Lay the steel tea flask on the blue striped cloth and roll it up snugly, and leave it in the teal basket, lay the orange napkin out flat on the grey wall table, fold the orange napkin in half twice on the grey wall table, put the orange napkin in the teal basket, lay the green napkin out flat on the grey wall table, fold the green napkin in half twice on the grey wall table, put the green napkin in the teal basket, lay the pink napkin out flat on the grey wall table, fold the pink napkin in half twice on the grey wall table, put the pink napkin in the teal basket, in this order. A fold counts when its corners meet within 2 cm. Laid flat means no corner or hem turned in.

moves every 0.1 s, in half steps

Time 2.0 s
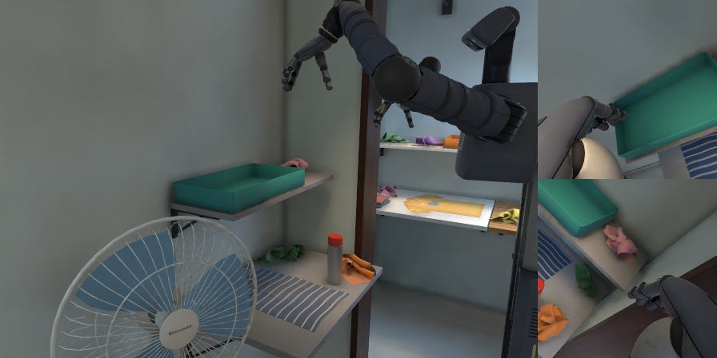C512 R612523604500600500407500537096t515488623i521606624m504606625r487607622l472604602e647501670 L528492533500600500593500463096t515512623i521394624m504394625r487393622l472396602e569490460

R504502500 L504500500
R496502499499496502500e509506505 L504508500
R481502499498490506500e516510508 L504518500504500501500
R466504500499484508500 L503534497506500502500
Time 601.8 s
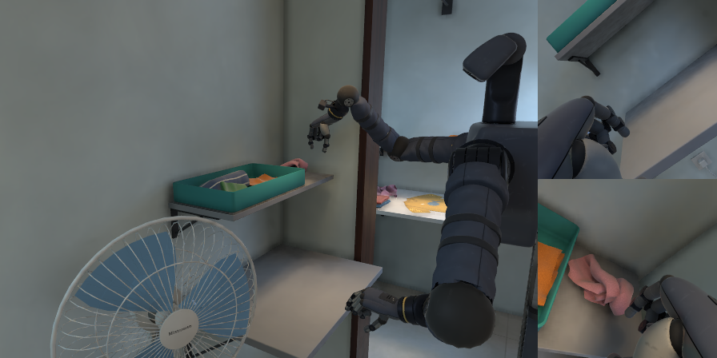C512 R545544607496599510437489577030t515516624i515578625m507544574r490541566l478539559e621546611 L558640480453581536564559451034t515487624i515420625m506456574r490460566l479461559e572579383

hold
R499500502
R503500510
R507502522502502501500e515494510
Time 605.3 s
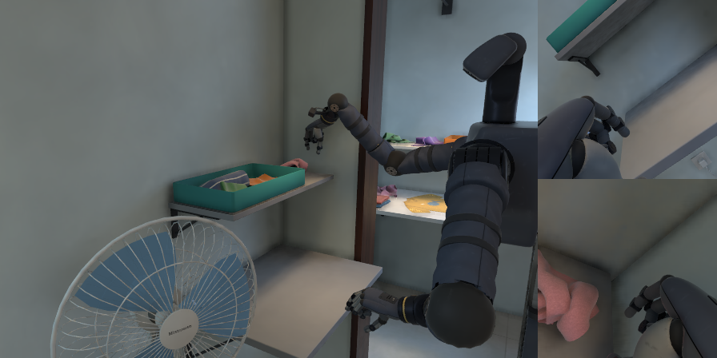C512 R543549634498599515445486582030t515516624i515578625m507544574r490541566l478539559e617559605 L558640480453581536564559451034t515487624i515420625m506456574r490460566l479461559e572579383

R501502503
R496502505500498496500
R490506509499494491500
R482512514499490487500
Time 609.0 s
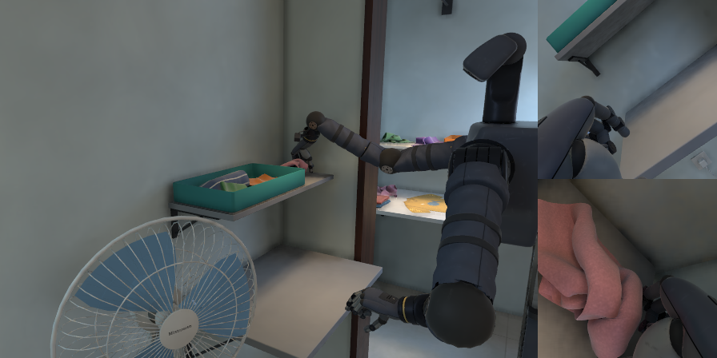C512 R535571640527595513429510570030t515516624i515578625m507544574r490541566l478539559e610556601 L558640480453581536564559451034t515487624i515420625m506456574r490460566l479461559e572579383

R502504501
R502504501
R500504500
R500506500
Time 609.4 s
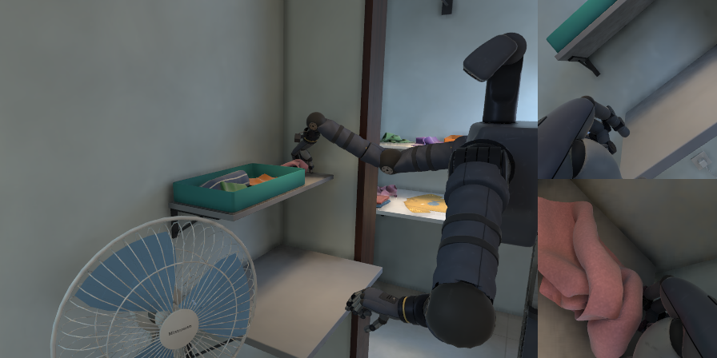C512 R535572640527595513429510570030t515516624i515577625m507544574r490541566l478539559e611557601 L558640480453581536564559451034t515487624i515420625m506456574r490460566l479461559e572579383

hold
R500506500
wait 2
Ri501500501
hold
R501508503
Ri501501500
R503508499i501501500
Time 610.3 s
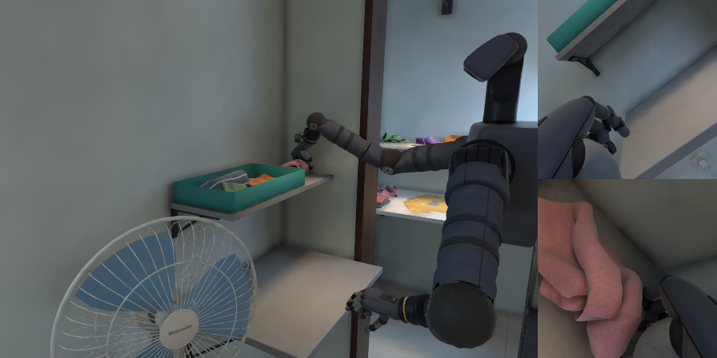C512 R536572640526596514429509570030t515516624i515577626m507544574r490541566l478539559e611557601 L558640480453581536564559451034t515487624i515420625m506456574r490460566l479461559e572579383

R508508495
R514508492
R514508492
R514508491i501497500
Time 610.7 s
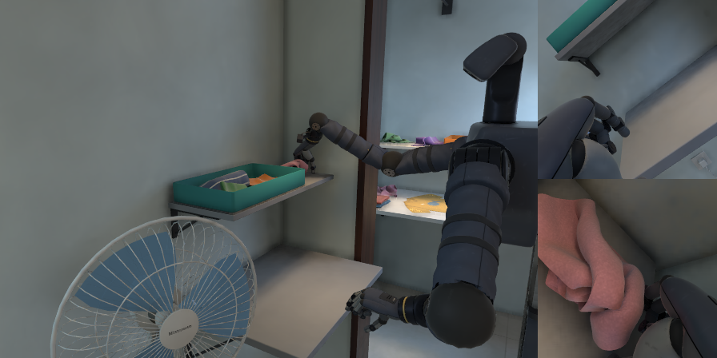C512 R538572638526596514429509570032t515516624i515581626m507544574r490541566l478539559e613559602 L558640480453581536564559451034t515487624i515420625m506456574r490460566l479461559e572579383

R514508491i501496500
R514506492i501495500
R514506492i501495500
R514506491i501495500
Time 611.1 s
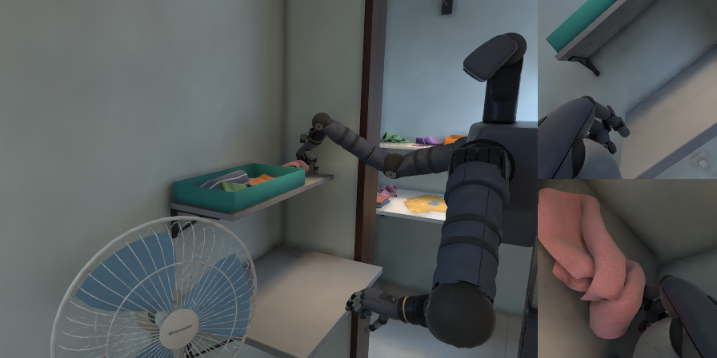C512 R540572636526596514429509570031t515516624i515579626m507544574r490541566l478539559e614561602 L558640480453581536564559451034t515487624i515420625m506456574r490460566l479461559e572579383

R514504491i501495500
R514504491
R514504491
R514504491
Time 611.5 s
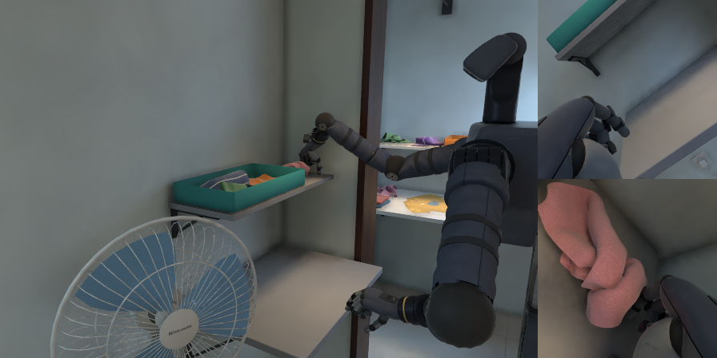C512 R543572634526596514429509570029t515516624i516576626m507544574r490541566l478539559e616563603 L558640480453581536564559451034t515487624i515420625m506456574r490460566l479461559e572579383

R514504492
R514504492i500499499
R514504491
R514502491i500501500
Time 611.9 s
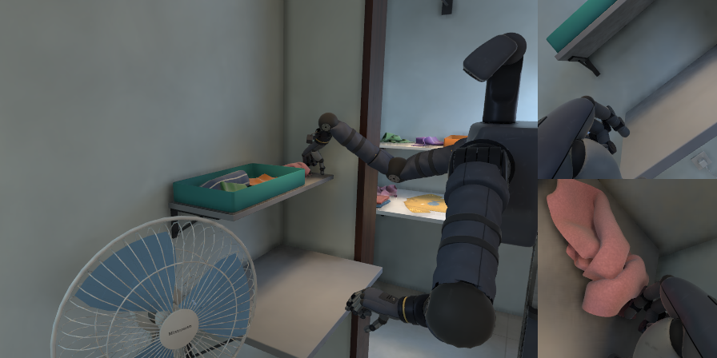C512 R546572632526596514429509570029t515516624i515576625m507544574r490541566l478539559e618565604 L558640480453581536564559451034t515487624i515420625m506456574r490460566l479461559e572579383

R513502490
R512502492
R514502492
R514504492
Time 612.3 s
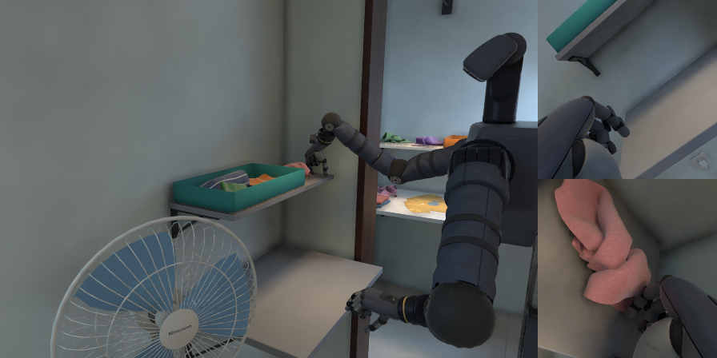C512 R549572630526596514429509570030t515516624i515578625m507544574r490541566l478539559e620567604 L558640480453581536564559451034t515487624i515420625m506456574r490460566l479461559e572579383

R514504492i500499500
R514504491
R514504492
R509502493i500499500
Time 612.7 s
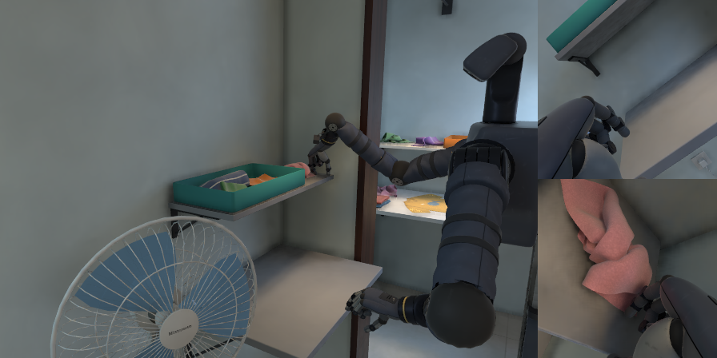C512 R551572629526596514429509570030t515516624i515578625m507544574r490541566l478539559e622568605 L558640480453581536564559451034t515487624i515420625m506456574r490460566l479461559e572579383

hold
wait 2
R502502501
R500500500i500498500
R499498502
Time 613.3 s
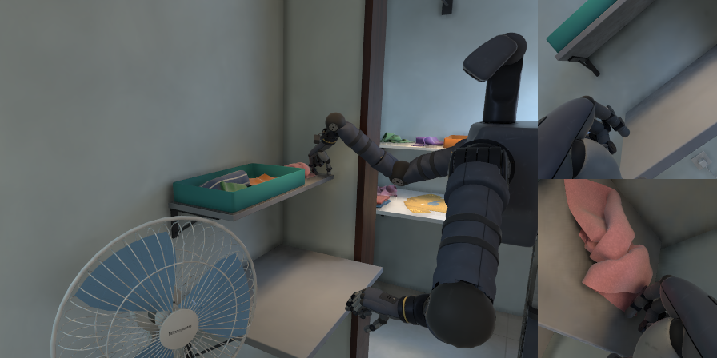C512 R552572628527595513429510570030t515516624i515577625m507544574r490541566l478539559e622569605 L558640480453581536564559451034t515487624i515420625m506456574r490460566l479461559e572579383

R499496502
R497492501i501500500
R497492503i500501500
R494496504
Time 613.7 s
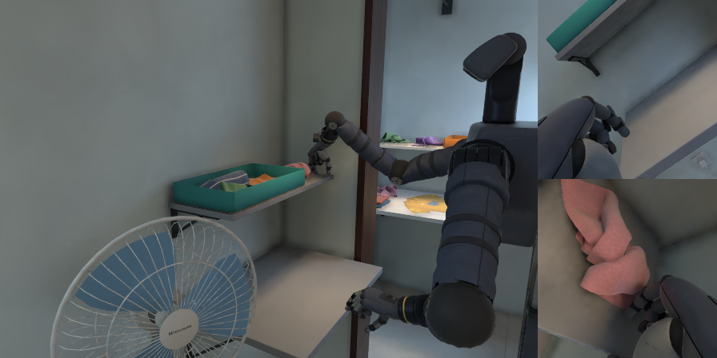C512 R551571629527595513429510570030t515516624i515577625m507544574r490541566l478539559e621567605 L558640480453581536564559451034t515487624i515420625m506456574r490460566l479461559e572579383

R492498505
R489500506
R489500506
R492500505
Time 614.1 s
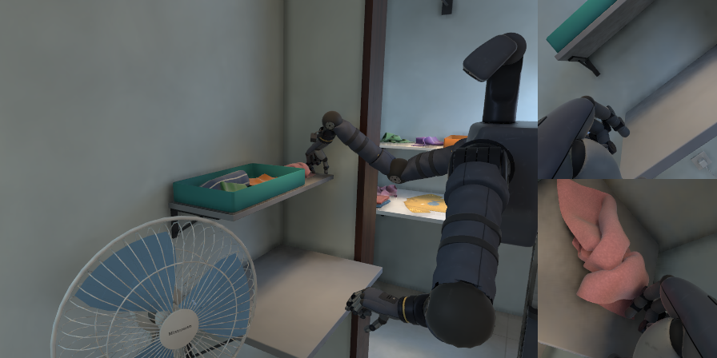C512 R549570630527595513429510570030t515516624i515577625m507544574r490541566l478539559e620566604 L558640480453581536564559451034t515487624i515420625m506456574r490460566l479461559e572579383

R492500505
R492500505
R491500507
R491500507
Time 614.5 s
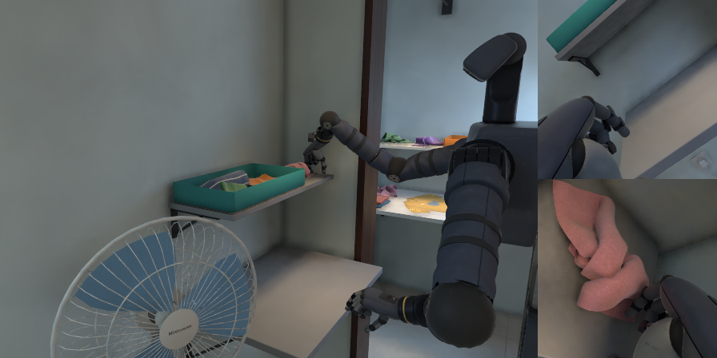C512 R547571632527595513429510570030t515516624i515577625m507544574r490541566l478539559e618565604 L558640480453581536564559451034t515487624i515420625m506456574r490460566l479461559e572579383

R494502504
R498504499
R500506500
R500506500
